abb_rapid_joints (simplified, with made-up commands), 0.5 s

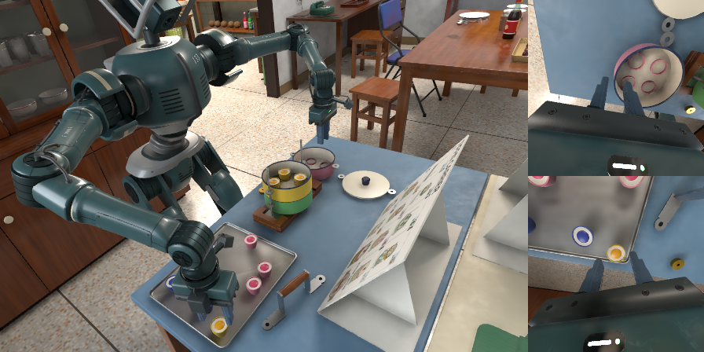R joints 91 51 -110 73 -83 72 -94, 533 -373 64, 0 0 -100, 91 42 0, 47. L joints 91 70 -104 116 -95 78 47, 391 316 90, 0 -1 -100, 1 -100 1, 27. Torso joints 350. Base. Camera 899 -582 667, -55 61 -57, 79 61 -11
T_ROB_R: MoveAbsJ [91.2,51.1,-109.9,73.3,-83.3,72.0,-93.8], v10, fine, tool0;
T_ROB_R: g_MoveTo 47.0;
T_ROB_L: MoveAbsJ [91.1,70.2,-104.1,115.6,-95.1,77.8,46.6], v10, fine, tool0;
T_ROB_L: g_MoveTo 27.3;
Set_torso [349.6];
Set_base [0.0,0.0,0.0];

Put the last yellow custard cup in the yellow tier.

T_ROB_R: MoveAbsJ [87.7,49.7,-110.3,71.5,-84.4,68.7,-93.7], v80, fine, tool0;
Set_base [0.1,0.0,0.0];
